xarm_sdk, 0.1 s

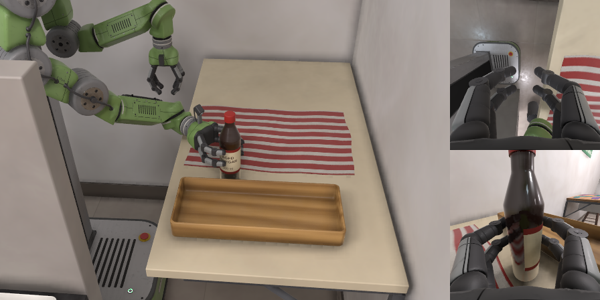R 502 -139 891, 73 -69 0, -69 -73 0, 49, tips 18 -33 146, 18 32 146, -18 32 146, -18 -33 146. L 276 206 884, 1 0 -100, 100 0 1, 29, tips 18 23 147, 18 -23 147, -18 -23 147, -18 23 147. Base. Camera 558 -1140 1655, -6 80 -60, 100 6 -1
right.set_servo_cartesian([501.5, -139.2, 891.0, 23.9, -89.9, 112.8])
right.set_gripper_position(330)
right.move_thumb(18.4, -33.0, 145.8)
right.move_index(18.4, 32.0, 145.5)
right.move_middle(-18.4, 32.0, 145.6)
right.move_ring(-18.4, -32.9, 145.9)
left.set_servo_cartesian([275.9, 205.9, 884.2, 179.7, 0.1, 90.1])
left.set_gripper_position(197)
left.move_thumb(18.4, 22.5, 146.6)
left.move_index(18.4, -22.7, 146.5)
left.move_middle(-18.4, -22.7, 146.5)
left.move_ring(-18.4, 22.7, 146.5)
base.move(0.0, 0.0, 0.0)

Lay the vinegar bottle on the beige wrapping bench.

right.set_servo_cartesian([501.3, -138.8, 893.5, -2.3, -89.9, 139.0])
right.set_gripper_position(230)
right.move_thumb(18.4, -4.6, 136.2)
right.move_index(18.4, -8.5, 128.7)
right.move_middle(-18.4, -8.6, 128.7)
right.move_ring(-18.4, 8.8, 128.5)
left.set_servo_cartesian([275.6, 205.8, 884.3, 179.7, 0.1, 90.1])
left.set_gripper_position(199)
left.move_index(18.4, -23.2, 146.9)
left.move_middle(-18.4, -23.2, 146.9)
left.move_ring(-18.4, 23.2, 146.9)
